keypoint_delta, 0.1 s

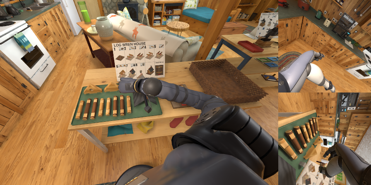R -74 426 408, -10 62 78, -99 -1 -12, 19, tips 15 23 124, 15 70 125, 6 44 74, -10 40 66, -21 39 60. L -578 115 17, -46 45 76, 74 -28 61, 96, tips 15 12 123, 21 -106 124, 4 -106 125, -13 -107 122, -28 -104 102. Base. Head -36 48. Camera 621, -1 76 65, 100 1 0

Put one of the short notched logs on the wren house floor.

R500505500499500500499501500t500500500i500500500m500500500r500500500l500500500 L500500500500500500500500500 B500500500
